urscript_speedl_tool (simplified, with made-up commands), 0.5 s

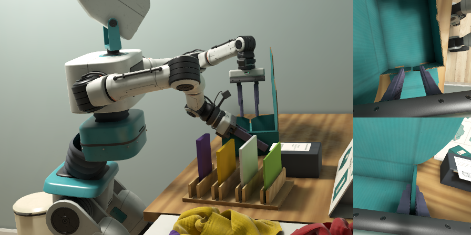R 244 520 1721, 81 57 -11, -13 0 -99, 9. L 235 468 1989, -1 99 -13, -99 1 14, 44. Base. Camera 552, -2 23 97, 100 8 0

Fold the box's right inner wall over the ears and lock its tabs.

right: speedl(in_tool([-0.004, 0.000, 0.003, 0.00, 0.02, 0.00]), a=5)
right: rq_move(239)
left: speedl(in_tool([0.000, 0.000, 0.000, 0.00, 0.00, 0.00]), a=5)
left: rq_move(168)
set_base([0.000, 0.000, 0.000])
